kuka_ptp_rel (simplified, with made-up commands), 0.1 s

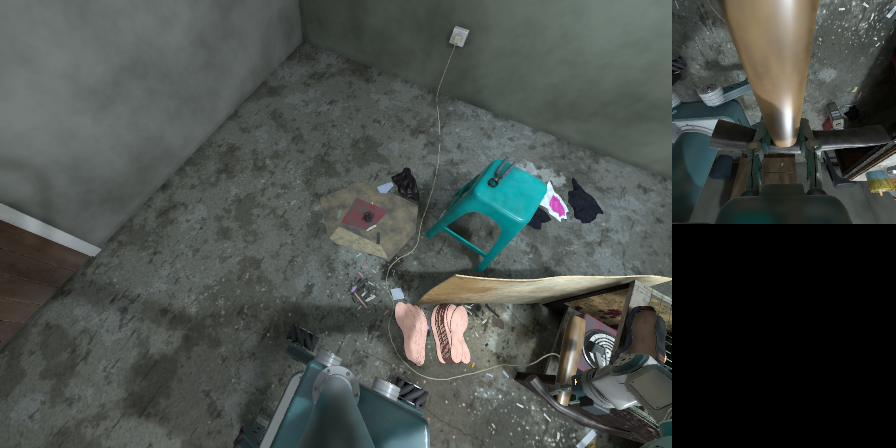R joints -45 61 84 -13 47 147, 426 358 209, -1 -25 -97, 100 -4 0, 26. Base. Head 115 65. Camera -83 212 980, -18 38 -91, 91 42 0

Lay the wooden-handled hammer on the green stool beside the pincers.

PTP_REL {A1 0.03, A2 0.01, A3 -0.01, A4 0.02, A5 0.00, A6 -0.05}
GRIP(0.4)
SET_base({forward -23.7, left 1.3, turn_left -0.56})
